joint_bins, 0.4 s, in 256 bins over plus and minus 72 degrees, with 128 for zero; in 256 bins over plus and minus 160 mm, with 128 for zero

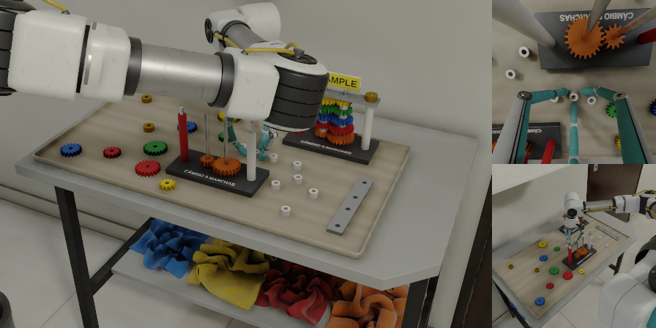R joints 72 48 -81 101 74 -85 -12, 603 -250 18, 0 0 -100, 44 90 0, 31, tips 0 -21 199, 19 11 200, -20 11 199. Torso joints 290. Base. Camera -379 -822 739, 71 43 -55, 52 -85 0

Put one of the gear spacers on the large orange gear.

128 128 128 128 128 128 128 21 128 133 129 125 126 128 132 126 129 128 128 128 128
